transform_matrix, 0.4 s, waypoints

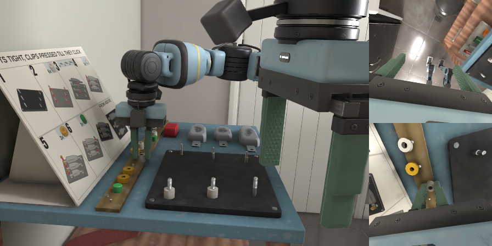R 618 -289 27, 0 0 -100, -97 24 0, 19. L 492 207 182, 0 0 -100, 0 -100 0, 110. Base. Camera 640 464 303, -16 -95 -25, -99 15 3
right matrix: -0.240 -0.971 0.000 0.618 -0.971 0.240 -0.002 -0.289 0.002 0.000 -1.000 0.027; gripper: 0.019
left matrix: 1.000 0.001 0.000 0.492 0.001 -1.000 0.000 0.207 0.000 0.000 -1.000 0.182; gripper: 0.110
base: 0.000 0.000 0.000

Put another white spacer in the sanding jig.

right matrix: -0.241 -0.970 0.001 0.606 -0.970 0.241 -0.002 -0.276 0.002 -0.001 -1.000 0.071; gripper: 0.000
left matrix: 1.000 0.001 0.000 0.493 0.001 -1.000 0.000 0.207 0.000 0.000 -1.000 0.182
